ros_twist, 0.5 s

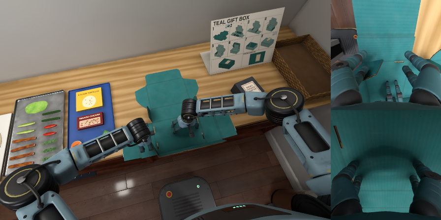R 462 -45 875, 0 0 -100, 1 100 0, 108, tips 19 -62 131, 19 62 131, -19 62 131, -19 -62 131. L 429 166 938, 13 0 -99, 99 -1 13, 75, tips 18 45 131, 19 -46 131, -19 -47 131, -19 45 131. Base. Camera 215 104 1681, 41 -8 -91, -23 -97 -2

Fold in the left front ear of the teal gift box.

right_twist: {linear: {x: 0.000, y: -0.001, z: 0.000}, angular: {x: 0.00, y: 0.00, z: 0.00}}
right_gripper: {position: 0.104}
right_thumb: {thumb_x: 0.000, thumb_y: 0.000, thumb_z: 0.000}
right_index: {index_x: 0.000, index_y: 0.000, index_z: 0.000}
right_middle: {middle_x: 0.000, middle_y: 0.000, middle_z: 0.000}
right_ring: {ring_x: 0.000, ring_y: 0.000, ring_z: 0.000}
left_twist: {linear: {x: -0.009, y: -0.111, z: -0.056}, angular: {x: 0.01, y: 0.27, z: 0.00}}
left_gripper: {position: 0.075}
left_thumb: {thumb_x: 0.000, thumb_y: 0.000, thumb_z: 0.000}
left_index: {index_x: 0.000, index_y: 0.000, index_z: 0.000}
left_middle: {middle_x: 0.000, middle_y: 0.000, middle_z: 0.000}
left_ring: {ring_x: 0.000, ring_y: 0.000, ring_z: 0.000}
cmd_vel: {linear: {x: 0.000, y: 0.000}, angular: {z: 0.000}}
